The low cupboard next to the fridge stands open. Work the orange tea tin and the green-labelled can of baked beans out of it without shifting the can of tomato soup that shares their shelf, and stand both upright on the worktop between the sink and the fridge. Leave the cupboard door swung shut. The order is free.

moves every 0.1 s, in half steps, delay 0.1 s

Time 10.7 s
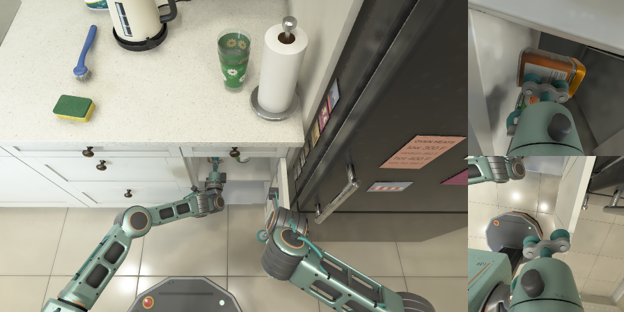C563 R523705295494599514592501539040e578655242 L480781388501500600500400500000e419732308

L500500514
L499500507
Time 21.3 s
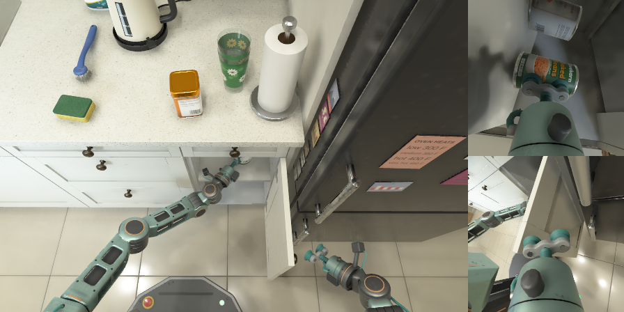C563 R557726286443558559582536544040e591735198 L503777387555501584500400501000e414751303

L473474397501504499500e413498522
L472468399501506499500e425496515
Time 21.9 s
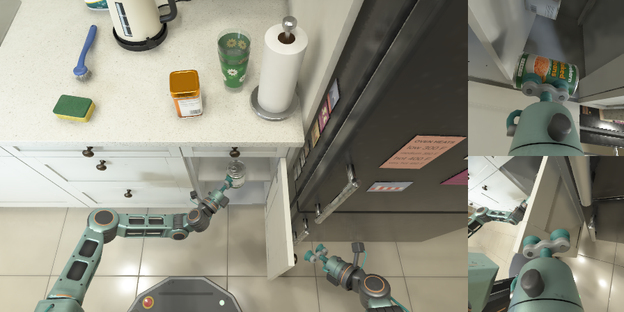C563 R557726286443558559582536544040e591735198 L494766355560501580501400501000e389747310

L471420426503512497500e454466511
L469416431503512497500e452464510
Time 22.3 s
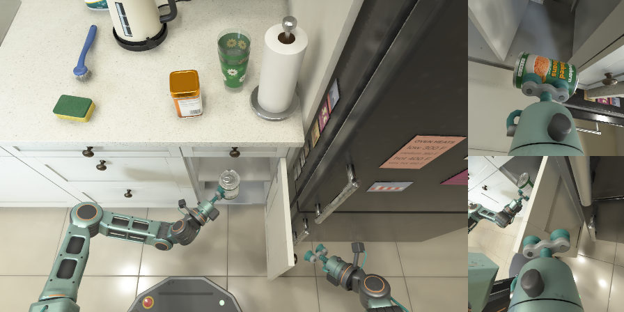C563 R556726286443558559582536544040e591735198 L487750340567501575501400500000e378739312

L455404460501510499500
L453400471501508499500
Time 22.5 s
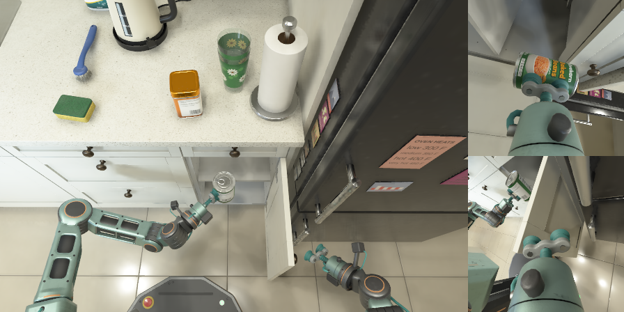C563 R557726286443558559582536544040e591735198 L482740334569501572501400501000e372734313

L452398484501508499500
L449396493501508499500e416402484
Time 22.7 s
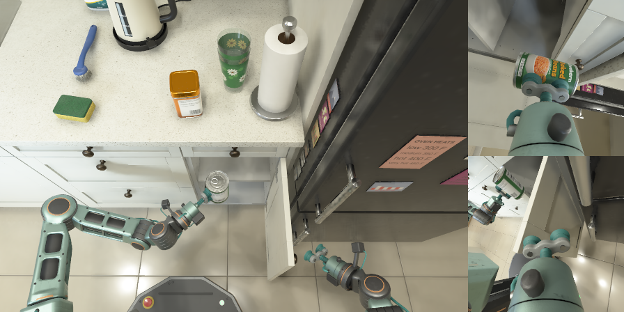C563 R557726286443558559582536544040e591735198 L477730332571501570501400500000e365725314

L448398497500508497500e419398472
L445400500500508497500e427388461
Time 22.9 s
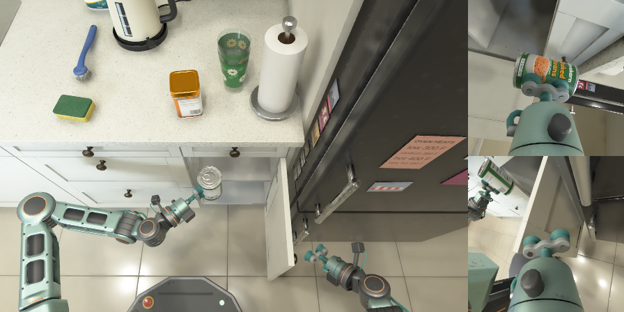C563 R556726285443558559582536544040e591735198 L471719331573501568501400500000e356714312

L445398500501506499500e434390454
L448400500501506499500e438402446
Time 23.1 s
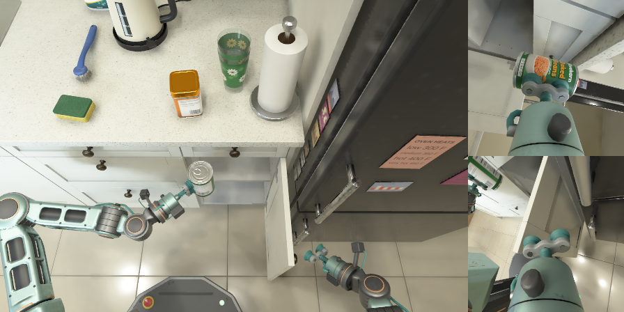C563 R556726286443558559582536544040e591735198 L465708331575501566501400500000e347702308

L446398501501506499500e439416439
L445400500501506499500
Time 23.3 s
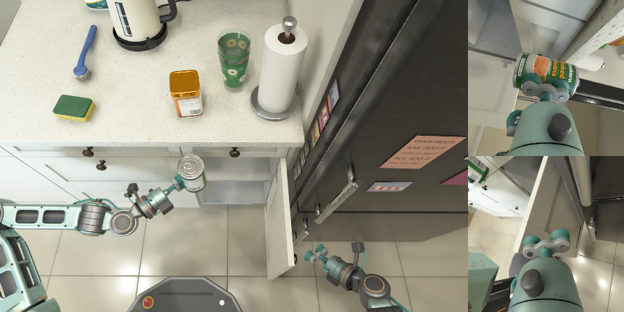C563 R556726286443558559582536544040e591735198 L459698331577501564501400500000e341691302

L446400501501506499500
L449404501501506499500
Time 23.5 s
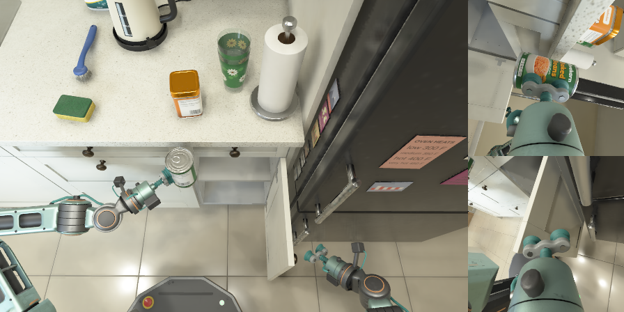C563 R556726285443558559582536544040e591735198 L453687331579501562501400500000e334683295

L446400501501506499500
L446402501501506499500
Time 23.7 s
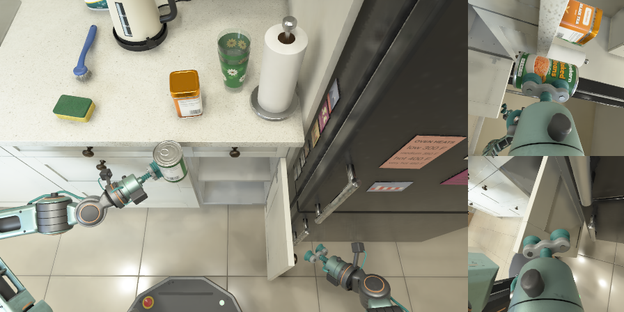C563 R556726286443558559582536544040e591735198 L447677331580501560501400500000e329678288

L447406515
L449414537501498499500e481494474
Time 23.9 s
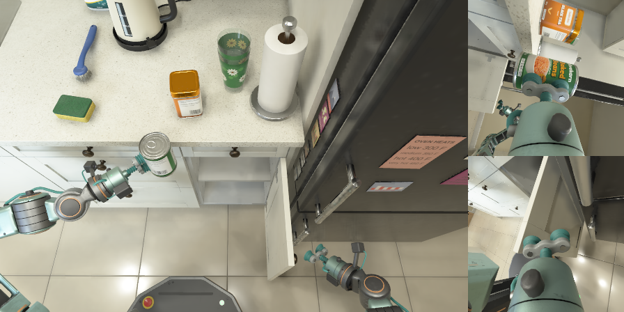C563 R556726285443558559582536544040e591735198 L441666332581501558501400500000e324675281

L459438563501490499500
L468462588501484499500
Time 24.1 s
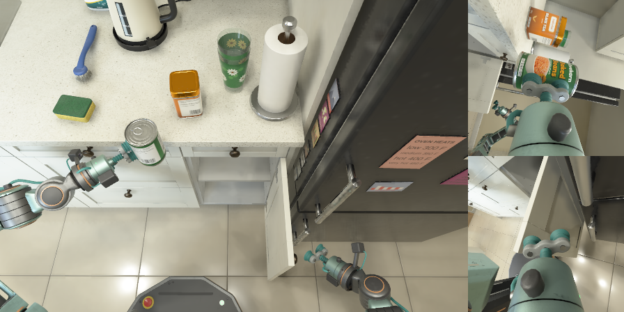C563 R556726285443558559582536544040e591735198 L435657337581501559501400500000e322674278

L480488602501480499500
L487504609501476499500
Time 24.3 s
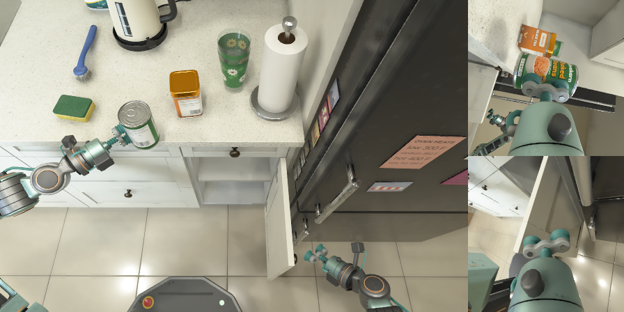C563 R556726285443558559582536544040e591735198 L432654347577501564501400500000e323673279

L491514608501476499500
L493516601501478499500e536506540
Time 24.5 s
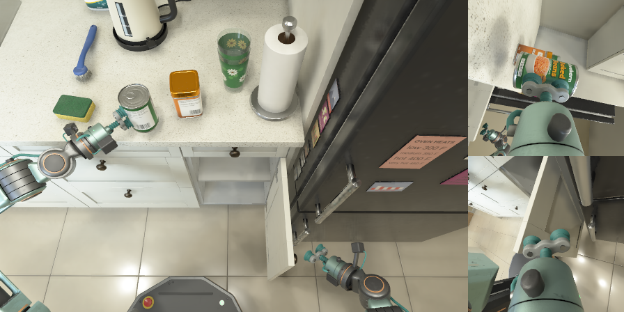C563 R556726286444558559582536544040e591735198 L431656359571501570501400500000e327673282

L495530581501482499500e528516538
L497540552501486499500
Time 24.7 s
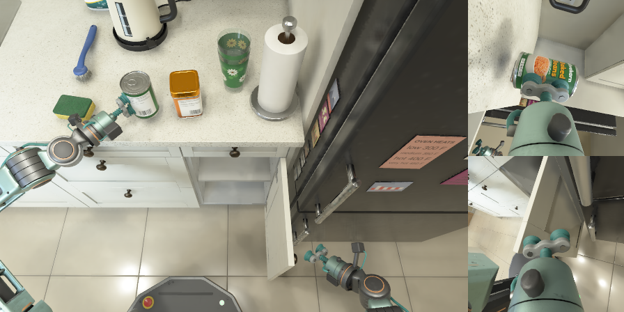C563 R556726286443558559582536544040e591735198 L430658370565500576500400500000e331673287

L499536524
L503526506
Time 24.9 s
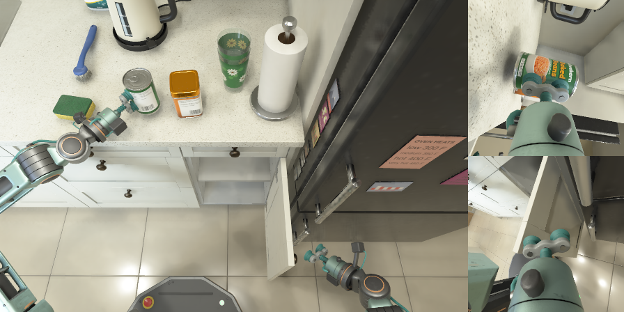C563 R556726286443558559582536544040e591734198 L430662375562500579500400500000e332675290

L501518499
L501516499500500500530
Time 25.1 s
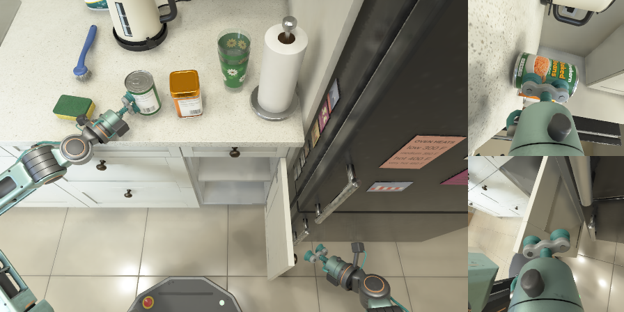C563 R556726285443558559582536544040e591735198 L430665375562500579500400500000e332677290

hold
hold
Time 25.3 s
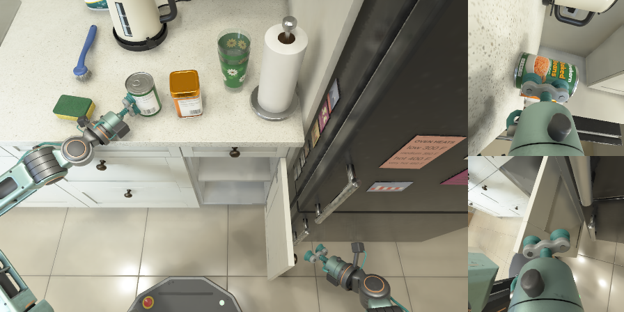C563 R556726285443558559582536544040e591735198 L430666375562500579500400500000e332677290

hold
hold
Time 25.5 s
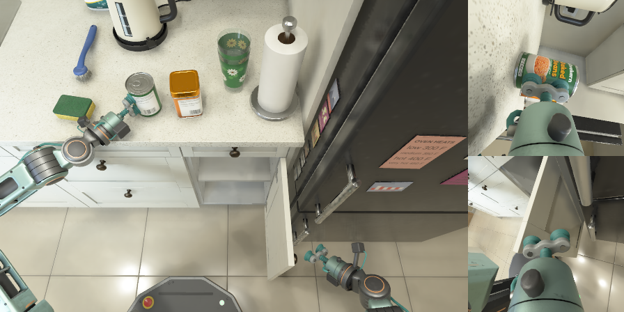C563 R557726285443558559582536544040e591734198 L430666375562500579500400500040e332677291

hold
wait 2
R497514511506494503500e495502487 L485498481
